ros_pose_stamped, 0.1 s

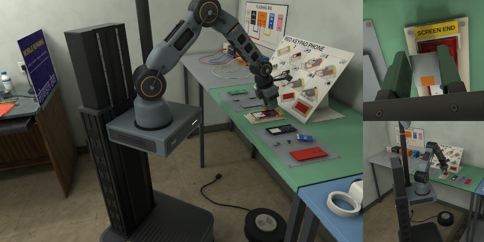R 437 380 52, 27 25 -93, 68 -74 0, 35. Base. Camera 617 -696 540, -46 75 -48, 87 50 -6
pose: {position: {x: 0.4367, y: 0.3799, z: 0.0519}, orientation: {x: -0.916, y: -0.357, z: -0.173, w: 0.070}}
gripper: {position: 0.0354}
base: {forward: 0.0000, left: 0.0000, turn_left: 0.000}

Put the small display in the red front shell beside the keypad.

pose: {position: {x: 0.4464, y: 0.3644, z: 0.0448}, orientation: {x: -0.916, y: -0.357, z: -0.173, w: 0.068}}
gripper: {position: 0.0323}
